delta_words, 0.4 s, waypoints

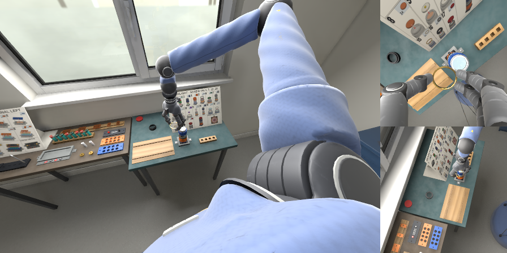R -104 572 565, 0 100 0, 85 0 -52, 49, tips 0 -35 176, 15 37 178, -15 36 178. Head -35 46. Camera 758, 0 72 69, 100 0 0

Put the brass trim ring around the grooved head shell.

R right 50 down 14 away 5 ccw 11 tipright 1 close 15t500508498i500493499m500494499 E501500
